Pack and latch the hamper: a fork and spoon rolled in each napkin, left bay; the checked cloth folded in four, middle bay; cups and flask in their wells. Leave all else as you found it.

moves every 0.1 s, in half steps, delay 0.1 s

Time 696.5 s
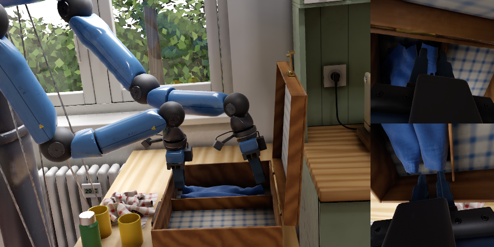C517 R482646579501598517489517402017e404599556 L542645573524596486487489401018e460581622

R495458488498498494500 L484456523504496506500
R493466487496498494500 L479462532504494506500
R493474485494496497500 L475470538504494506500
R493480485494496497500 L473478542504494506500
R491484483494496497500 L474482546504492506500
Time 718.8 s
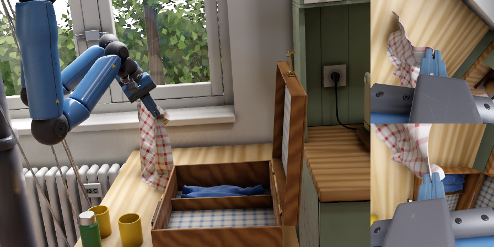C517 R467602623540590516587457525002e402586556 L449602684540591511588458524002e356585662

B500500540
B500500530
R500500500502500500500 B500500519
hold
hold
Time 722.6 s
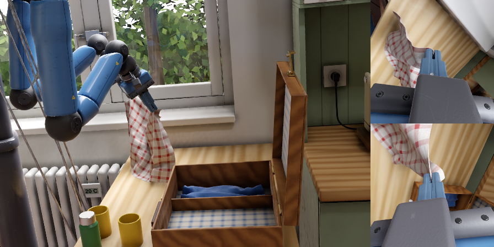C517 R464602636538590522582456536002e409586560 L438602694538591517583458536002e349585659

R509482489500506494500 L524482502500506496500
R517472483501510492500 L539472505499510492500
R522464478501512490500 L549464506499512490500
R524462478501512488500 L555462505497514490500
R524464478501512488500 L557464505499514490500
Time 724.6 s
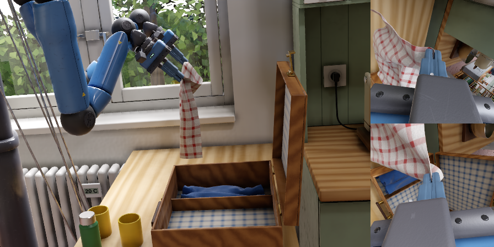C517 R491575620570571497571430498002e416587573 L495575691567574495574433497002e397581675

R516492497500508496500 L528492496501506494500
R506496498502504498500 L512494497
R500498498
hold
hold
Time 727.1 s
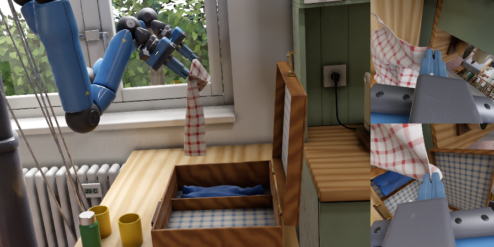C517 R495573619572569493569428493002e418586576 L503573690569572493571430493002e401579676

hold
hold
hold
hold
hold
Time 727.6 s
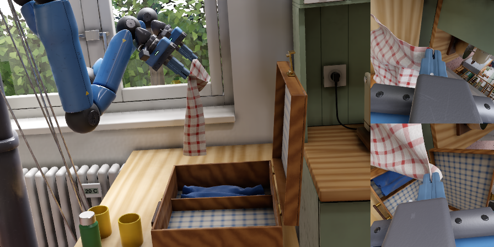C517 R495573619572569493569428493002e418586576 L503573690569572493571430493002e401579676

hold
hold
hold
hold
hold
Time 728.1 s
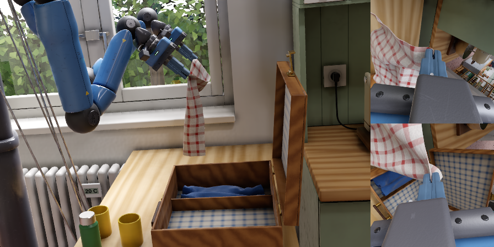C517 R495573619572569493569428493002e418586576 L503573690569572493571430493002e401579676

hold
hold
R496504498 L494504502500502502500
R490510497500500498500 L491510507
R484514497500500496500 L485516511502500504500
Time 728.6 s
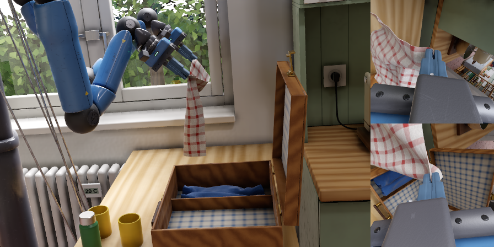C517 R495574619572569493569428493002e418587575 L502574691569572492572431492002e401579676

R478518498500500496500 L479518514502500506500
R476520496500500496500 L477520514500500506500
R475520494500500496500 L479520512500500506500
R475520492 L479520510500500506500
R477520492500500498500 L479520510500500506500
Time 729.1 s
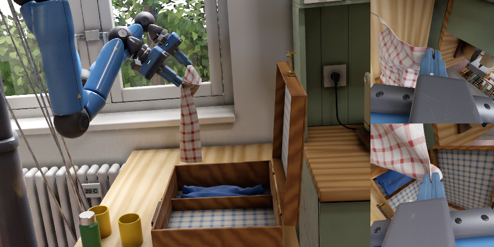C517 R489579618574567492566425493002e412587568 L497579694565576493575435492002e398581677

R477520492 L477520508500502506500
R475522492 L476520506500502506500
R475520492 L476520504500500506500
R475518492 L476520502502500506500
R475518490498502500500 L476518500502500506500
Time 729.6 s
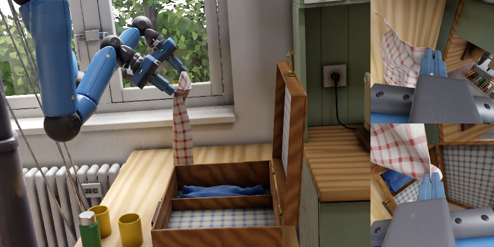C517 R482585615575566492566425493002e408586559 L490585696560579493579439491002e393582676

R475518488 L476518500500500506500
R475520488 L476518498500500506500
R475518488498502502500 L476520496500500506500
R475518486498502504500 L476518496500500506500
R475518484498502504500 L476516496500500504500
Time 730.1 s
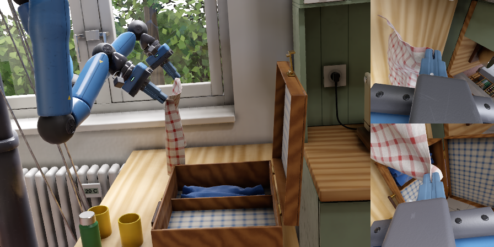C517 R475590612574566490566425493002e406585551 L484590695556583494582444491002e388584674

R475516484498504504500 L475516494500500504500
R475514486498504504500 L477516492500500506500
R481512488498502504500 L481512492
R487508493498500504500 L488506495500500502500
R494504497 L494504497500500502500
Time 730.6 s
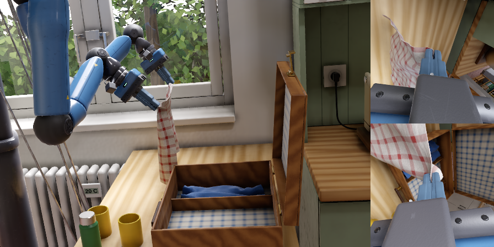C517 R469594608571569487569428493002e406584545 L478594694553585494584447491002e383585672

hold
hold
hold
hold
hold
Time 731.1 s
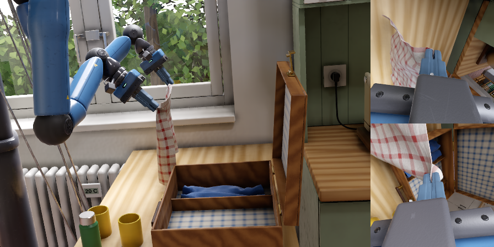C517 R469594608571570487569428493002e406583545 L478594693552585494585447491002e383585672

hold
hold
hold
hold
hold
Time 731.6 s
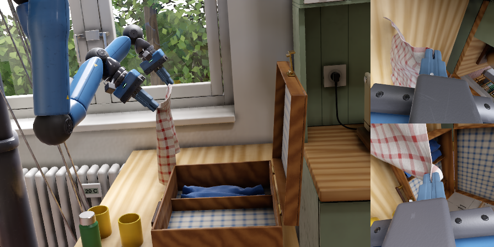C517 R469594608571570487569428493002e406583545 L478594693552585494585447491002e383585672

hold
hold
hold
hold
hold
hold
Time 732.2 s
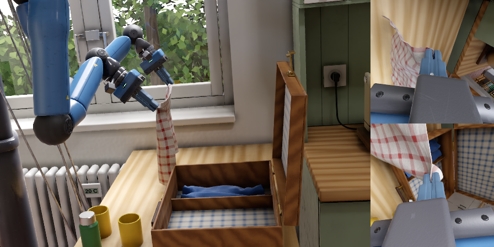C517 R469594608571570487569428493002e406583545 L478594693552585494584447491002e383585672

hold
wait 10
R498500498 L498500500
R496502496500502502500 L496500502500500502500
R492502495500502504500 L494502502500500504500
R490502495500502506500 L492502503500500506500
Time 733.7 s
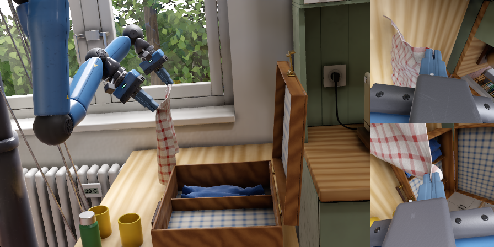C517 R468594608570570487570429493002e406583545 L477594694552585494585448491002e383585672

R490504495500502506500 L490502503500500506500
R492504495500500506500 L490502503500500506500
R492502495499500506500 L492502503500500506500
hold
R498500500 L498500500
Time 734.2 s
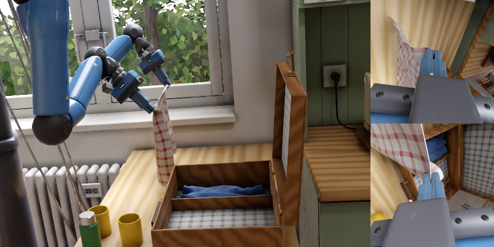C517 R466595606566574486573433492002e406583544 L475595694547588495587452490002e383585673

hold
hold
R500500498
hold
hold
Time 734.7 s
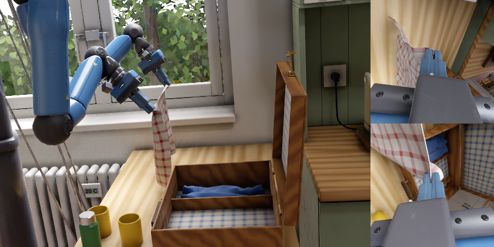C517 R465595607566574486574433492002e406583544 L475595694547588495588453490002e383585673

hold
hold
hold
hold
hold
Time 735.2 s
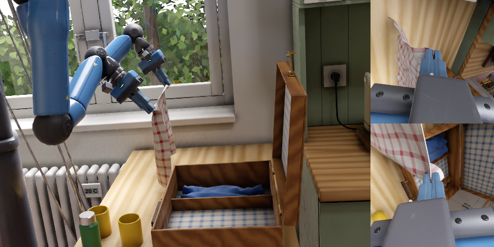C517 R465595606566574486574433492002e406583544 L475595694547588495588453490002e383585673

hold
hold
hold
hold
hold
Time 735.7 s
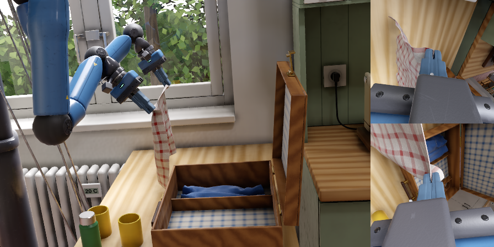C517 R465595606566574486574433492002e406583544 L475595694547588495588453490002e383585673

hold
hold
hold
hold
hold
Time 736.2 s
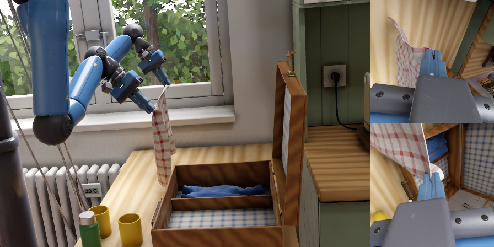C517 R465595606566574486574433492002e406583544 L475595694547588495588453490002e383585673

hold
hold
hold
hold
hold
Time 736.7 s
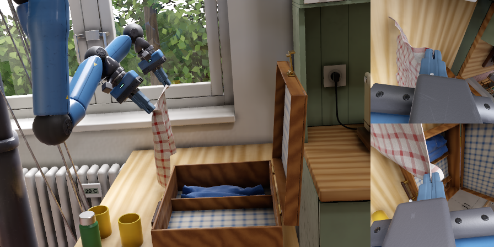C517 R465595606566574486574433492002e406583544 L475595694547588495588453490002e383585673

hold
R496506500500500502500 L498506500
R494514500502500506500 L494514500500498502500
R492520501503500508500 L490520499500498504500
R488524499505498510500 L488524497502500506500
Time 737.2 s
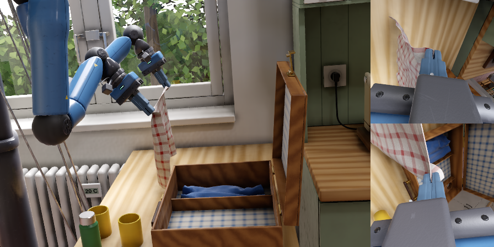C517 R465597607564576487576435492002e406583544 L474597694546589495588454491002e383585672

R484526501505498512500 L486528499503500508500
R484526501505498514500 L484526499501500508500
R482526501505498514500 L482526501501500508500
R480524502505496514500 L478526502501500508500
R478524502505496516500 L476524502501500510500
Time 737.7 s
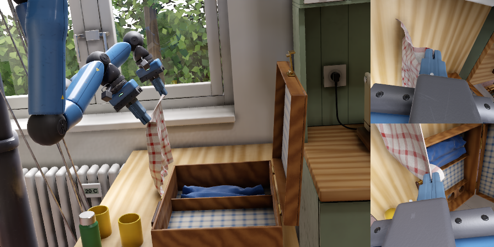C517 R460605607555583492583445491002e404582541 L470605694540592496591460491002e379586671

R476522502505498516500 L476522502501500510500
R474522502505498516500 L476520502501500512500
R476522502505498516500 L476520502501500512500
R476520502505498516500 L476522502501500510500
R476520502505498516500 L476524504501500510500
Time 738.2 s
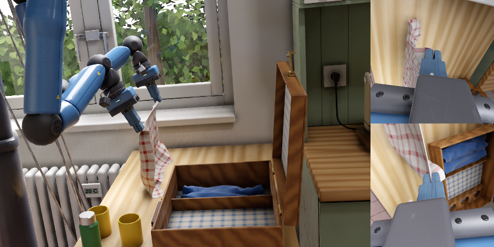C517 R454611608542591497590458490002e401581538 L463611695531595497595469490002e377586670

R476522502505498514500 L476522504501500510500
R476522504505500514500 L476520502501500510500
R476522504503500514500 L476522502503500510500
R476522502503500514500 L476522502503500510500
R478522502503498512500 L478522502501500508500
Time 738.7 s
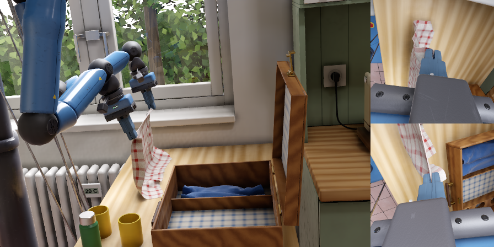C517 R447617609530595502595470489002e400580536 L456617696522598498597478490002e374587669

R478522502503498512500 L478522502501500508500
R476522502503500512500 L476522504501500510500
R476522502503500512500 L476522504501500510500
R476520502503500512500 L476522502501500508500
R476520502503500512500 L476520502501500508500
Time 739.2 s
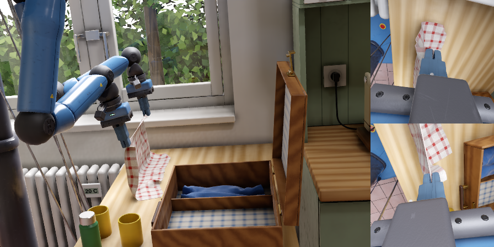C517 R441623609519598505598481489002e398579534 L450623696514599499599486490002e371587668

R476522502501500510500 L476520502501500508500
R476522502501500510500 L476520502501500508500
R476520502501500510500 L476520502501500508500
R476520502501500510500 L476520502501500508500
R476520502501500510500 L476520502500500506500
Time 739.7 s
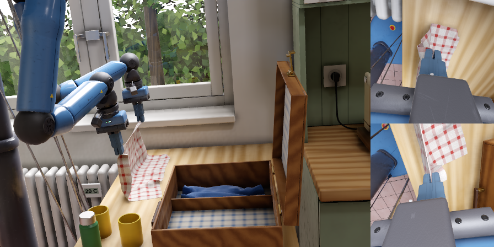C517 R434629610510599506599491489002e398578533 L444629697506600499599493490002e368587667

R476520502501500510500 L476520502500500506500
R476520502503500508500 L476520504502500506500
R476518504503500508500 L478520504502500506500
R482514501500500506500 L482514501500500504500
R490508501500500504500 L488508501500500504500
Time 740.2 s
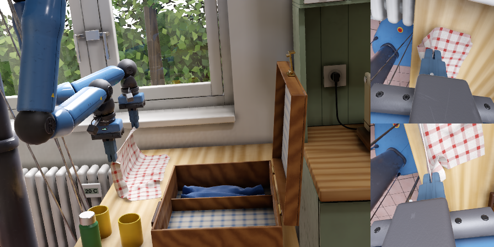C517 R428635611502600507599499489002e400578531 L437635698501600500599499490002e365587665

R494504500 L494504500
hold
hold
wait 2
R504500500500506500500 L504500500
R508500499500514502500 L508500499
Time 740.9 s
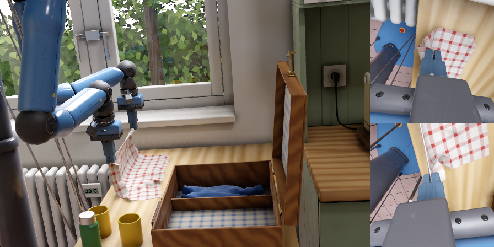C517 R427636611501600507599500489002e400578531 L436636698500600501599500490002e364587665

R512500499500524502500 L512500499
R514500499498530502500 L514500499
R516502499498532502500 L516502499498500500500
R516502501498534502500 L518502499
R516502501498534502500 L516502497
